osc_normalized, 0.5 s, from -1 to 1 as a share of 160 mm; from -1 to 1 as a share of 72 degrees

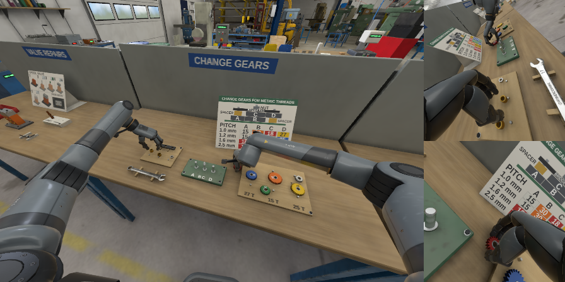R 600 -61 17, 0 0 -100, 100 4 0, 32, tips 17 21 124, 25 69 124, 6 71 125, -13 40 60. L 626 388 74, -1 0 -100, -23 97 1, 36, tips 17 -20 124, 26 -73 125, 6 -73 124, -13 -40 67. Base. Head 7 42. Camera 133 10 602, 74 9 -67, 12 -99 0

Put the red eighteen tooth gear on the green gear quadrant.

[-0.004, 0.033, 0.351, 0.001, 0.002, 0.011, 0.65, -0.001, 0.012, -0.007, 0.000, -0.006, -0.004, 0.000, 0.000, 0.000, 0.000, 0.006, -0.015, 0.000, 0.000, 0.000, 0.000, 0.000, 0.000, 0.24, 0.000, 0.000, 0.000, 0.000, 0.000, 0.000, 0.000, 0.000, 0.000, 0.000, 0.000, 0.000, 0.000, 0.000, 0.000, 0.000, 0.000]
